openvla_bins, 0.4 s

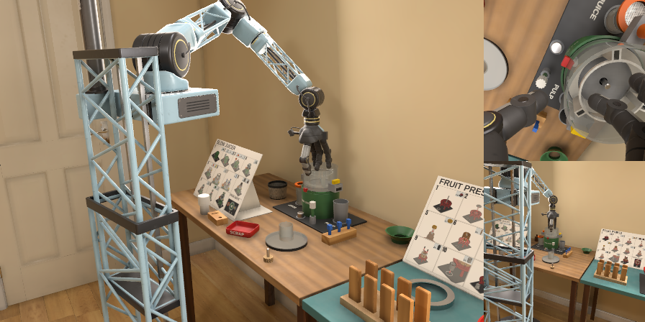R 279 28 1752, 5 97 25, 59 -23 77, 49, tips 0 -32 175, 30 86 178, 0 40 178, -30 87 178. Camera 707, -5 -97 -25

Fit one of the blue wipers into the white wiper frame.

127 119 125 128 128 128 83 128 128 128 128 128 128 128 128 128 128 128 128
